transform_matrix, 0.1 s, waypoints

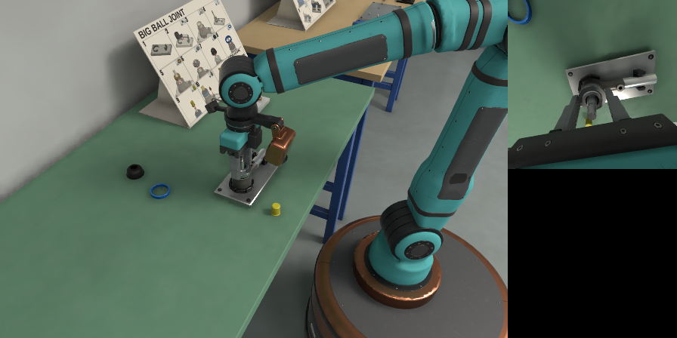R 437 287 893, 0 0 -100, 15 -99 0, 46. Camera 12 867 1506, 42 -63 -65, -83 -56 1
matrix: 0.989 0.145 0.000 0.437 0.145 -0.989 0.002 0.287 0.001 -0.002 -1.000 0.893; gripper: 0.046

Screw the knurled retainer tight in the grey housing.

matrix: 0.920 -0.393 0.000 0.437 -0.393 -0.920 0.001 0.287 0.000 -0.001 -1.000 0.892; gripper: 0.040
